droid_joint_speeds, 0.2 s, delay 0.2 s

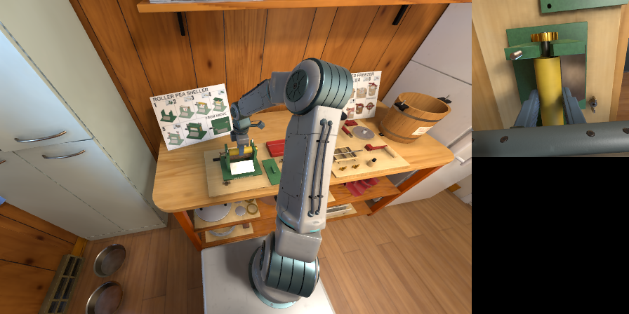R joints 25 33 33 105 -23 48 -71, 558 1 134, 0 0 -100, -100 -1 0, 31. Torso joints 492. Base. Camera 1 135 722, 66 -13 -74, -20 -98 0

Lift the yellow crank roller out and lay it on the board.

[0.14, -0.28, 0.16, -0.12, 0.24, 0.37, -0.19, 1.00, 0.000, 0.000, 0.000, 0.00]
